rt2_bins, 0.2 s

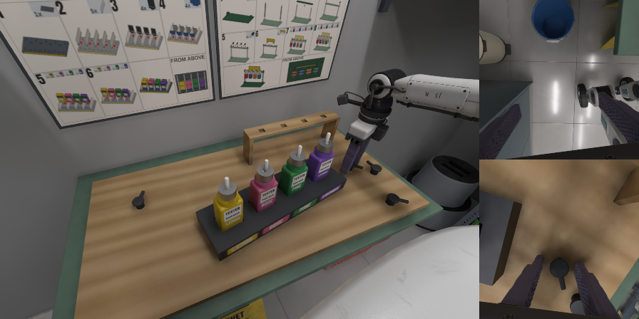R 385 -603 35, 0 0 -100, 16 -99 0, 52. L 250 360 98, 0 0 -100, 0 -100 0, 128. Base. Head -32 42. Camera 141 -44 507, 63 -40 -67, -53 -85 0

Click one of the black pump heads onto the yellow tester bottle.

0 128 128 128 128 128 128 227 128 128 128 128 128 128 0 128 128 128 128 128
